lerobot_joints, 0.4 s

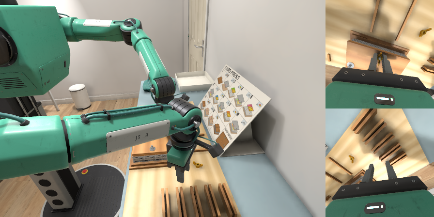R joints 72 55 -88 86 80 -76 -117, 624 -389 923, 0 0 -100, -50 -86 0, 36. L joints 87 -10 -119 63 -79 63 80, 587 -150 897, 0 0 -100, 14 -99 0, 16. Torso joints 739. Base. Camera 575 -731 1360, 0 86 -51, 100 -5 -7
{"right_j1.pos": 72.3, "right_j2.pos": 54.5, "right_j3.pos": -88.5, "right_j4.pos": 86.2, "right_j5.pos": 80.3, "right_j6.pos": -76.4, "right_j7.pos": -117.1, "right_grip.pos": 33, "left_j1.pos": 87.1, "left_j2.pos": -10.3, "left_j3.pos": -119.0, "left_j4.pos": 63.0, "left_j5.pos": -79.0, "left_j6.pos": 63.5, "left_j7.pos": 79.5, "left_grip.pos": 14, "t1.pos": 738.8, "forward.pos": 0.0, "left.pos": 0.0, "turn_left.pos": 0.0}

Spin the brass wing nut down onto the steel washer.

{"right_j1.pos": 72.3, "right_j2.pos": 54.5, "right_j3.pos": -88.5, "right_j4.pos": 86.3, "right_j5.pos": 80.3, "right_j6.pos": -76.4, "right_j7.pos": -117.1, "right_grip.pos": 33, "left_j1.pos": 87.0, "left_j2.pos": -10.4, "left_j3.pos": -119.0, "left_j4.pos": 62.8, "left_j5.pos": -79.0, "left_j6.pos": 63.5, "left_j7.pos": 79.4, "left_grip.pos": 39, "t1.pos": 738.8, "forward.pos": 0.0, "left.pos": 0.0, "turn_left.pos": 0.0}
